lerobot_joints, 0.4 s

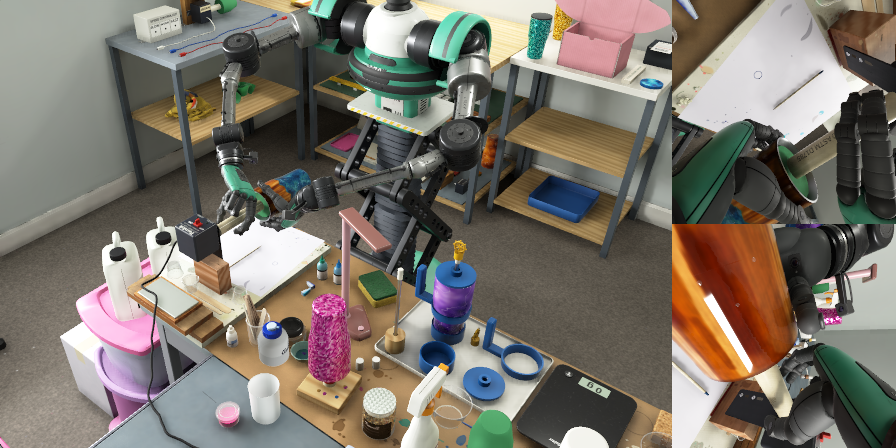R joints 82 29 -95 72 94 -25 -68, 655 -29 159, 63 0 -77, -1 100 0, 50, tips 15 14 125, 24 79 125, 7 79 125, -10 40 66, -21 39 59. L joints 67 33 -82 74 121 -48 108, 537 -34 154, 2 -100 0, 1 0 100, 96, tips 15 12 123, 21 -106 124, 4 -106 125, -13 -107 122, -28 -104 102. Torso joints 286. Base. Camera 1454 960 1051, -63 -52 -58, -64 77 0
{"right_j1.pos": 82.2, "right_j2.pos": 28.5, "right_j3.pos": -95.3, "right_j4.pos": 71.6, "right_j5.pos": 94.2, "right_j6.pos": -24.7, "right_j7.pos": -67.9, "right_grip.pos": 52, "right_thumb_x.pos": 15.2, "right_thumb_y.pos": 13.8, "right_thumb_z.pos": 124.5, "right_index_x.pos": 23.5, "right_index_y.pos": 79.1, "right_index_z.pos": 125.4, "right_middle_x.pos": 6.7, "right_middle_y.pos": 78.6, "right_middle_z.pos": 125.2, "right_ring_x.pos": -10.0, "right_ring_y.pos": 39.7, "right_ring_z.pos": 66.1, "right_little_x.pos": -21.0, "right_little_y.pos": 38.8, "right_little_z.pos": 59.5, "left_j1.pos": 66.5, "left_j2.pos": 32.5, "left_j3.pos": -81.7, "left_j4.pos": 74.2, "left_j5.pos": 120.5, "left_j6.pos": -48.2, "left_j7.pos": 107.6, "left_grip.pos": 100, "left_thumb_x.pos": 15.1, "left_thumb_y.pos": 12.0, "left_thumb_z.pos": 123.1, "left_index_x.pos": 21.1, "left_index_y.pos": -105.7, "left_index_z.pos": 124.2, "left_middle_x.pos": 4.0, "left_middle_y.pos": -106.2, "left_middle_z.pos": 125.3, "left_ring_x.pos": -12.5, "left_ring_y.pos": -106.9, "left_ring_z.pos": 121.6, "left_little_x.pos": -28.1, "left_little_y.pos": -104.4, "left_little_z.pos": 102.2, "t1.pos": 286.0, "forward.pos": 0.0, "left.pos": 0.0, "turn_left.pos": 0.0}

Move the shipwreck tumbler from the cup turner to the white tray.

{"right_j1.pos": 82.3, "right_j2.pos": 28.6, "right_j3.pos": -95.4, "right_j4.pos": 71.7, "right_j5.pos": 94.0, "right_j6.pos": -24.7, "right_j7.pos": -67.8, "right_grip.pos": 51, "right_thumb_x.pos": 15.1, "right_thumb_y.pos": 16.6, "right_thumb_z.pos": 124.5, "right_index_x.pos": 23.5, "right_index_y.pos": 76.7, "right_index_z.pos": 125.4, "right_middle_x.pos": 6.5, "right_middle_y.pos": 76.5, "right_middle_z.pos": 125.2, "right_ring_x.pos": -10.0, "right_ring_y.pos": 39.6, "right_ring_z.pos": 66.1, "right_little_x.pos": -21.2, "right_little_y.pos": 38.8, "right_little_z.pos": 58.9, "left_j1.pos": 66.6, "left_j2.pos": 32.0, "left_j3.pos": -81.8, "left_j4.pos": 74.2, "left_j5.pos": 120.3, "left_j6.pos": -47.9, "left_j7.pos": 108.1, "left_grip.pos": 100, "left_thumb_x.pos": 15.1, "left_thumb_y.pos": 10.0, "left_thumb_z.pos": 123.6, "left_index_x.pos": 21.1, "left_index_y.pos": -103.2, "left_index_z.pos": 124.7, "left_middle_x.pos": 4.0, "left_middle_y.pos": -103.7, "left_middle_z.pos": 125.3, "left_ring_x.pos": -12.5, "left_ring_y.pos": -104.4, "left_ring_z.pos": 121.5, "left_little_x.pos": -28.1, "left_little_y.pos": -102.9, "left_little_z.pos": 103.2, "t1.pos": 286.0, "forward.pos": 0.0, "left.pos": 0.1, "turn_left.pos": 0.0}
